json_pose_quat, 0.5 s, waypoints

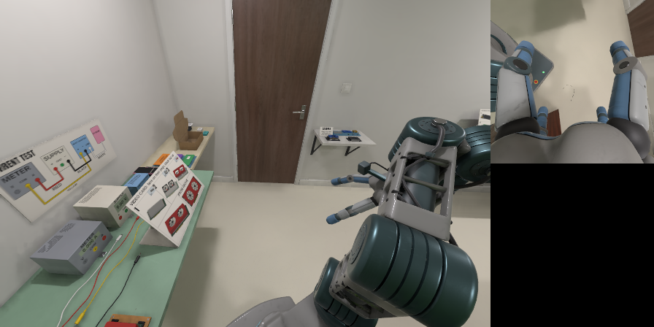R 165 -302 385, 43 8 -90, -5 -99 -11, 160, tips 0 -93 158, 93 0 158, 0 93 158, -93 0 158. Base. Head -28 34. Camera 18 122 762, 74 -38 -56, -46 -89 0
{"arm": {"position": [0.165, -0.302, 0.385], "rotation": [0.050, -0.974, 0.036, -0.217], "gripper": 0.160, "thumb": [0.000, -0.093, 0.158], "index": [0.093, 0.000, 0.158], "middle": [0.000, 0.093, 0.158], "ring": [-0.093, 0.000, 0.158]}, "base": [0.000, 0.000, 0.000], "head": [-0.481, 0.592]}

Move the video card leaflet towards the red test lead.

{"arm": {"position": [0.166, -0.302, 0.385]}, "base": [0.018, 0.000, -0.020]}
